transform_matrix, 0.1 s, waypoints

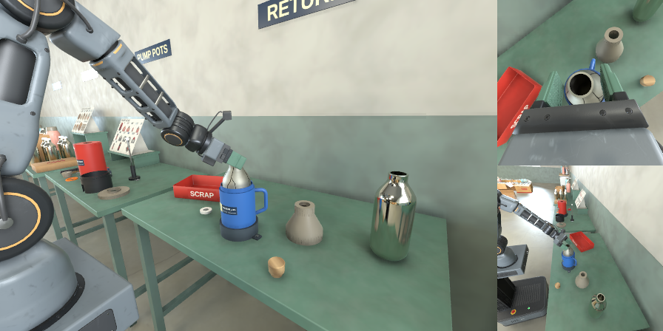R 549 -71 240, 68 -48 -55, -58 -81 0, 62. Camera 21 -468 399, 80 54 -26, 55 -84 -4
matrix: 0.452 -0.581 0.677 0.549 -0.320 -0.814 -0.485 -0.071 0.833 0.002 -0.554 0.240; gripper: 0.062

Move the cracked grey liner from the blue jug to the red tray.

matrix: 0.452 -0.581 0.677 0.548 -0.320 -0.814 -0.485 -0.072 0.833 0.002 -0.554 0.240; gripper: 0.057
